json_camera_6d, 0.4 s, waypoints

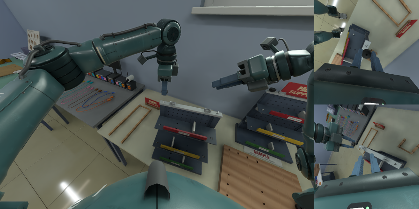R 209 -67 361, -61 17 77, 79 14 59, 20. L 32 -62 455, 0 73 68, 13 -68 72, 25. Base. Head 0 42. Camera 641, 0 -74 -67
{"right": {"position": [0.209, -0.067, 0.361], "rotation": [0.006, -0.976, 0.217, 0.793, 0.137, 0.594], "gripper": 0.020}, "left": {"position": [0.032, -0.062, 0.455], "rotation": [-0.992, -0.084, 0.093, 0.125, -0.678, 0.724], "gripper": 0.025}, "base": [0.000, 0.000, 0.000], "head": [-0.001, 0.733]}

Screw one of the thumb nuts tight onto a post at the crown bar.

{"right": {"position": [0.209, -0.067, 0.361], "rotation": [0.006, -0.976, 0.217, 0.793, 0.137, 0.594], "gripper": 0.020}, "left": {"position": [0.032, -0.060, 0.457], "rotation": [-0.993, -0.081, 0.088, 0.120, -0.676, 0.727], "gripper": 0.021}, "base": [0.000, 0.000, 0.000], "head": [-0.002, 0.733]}
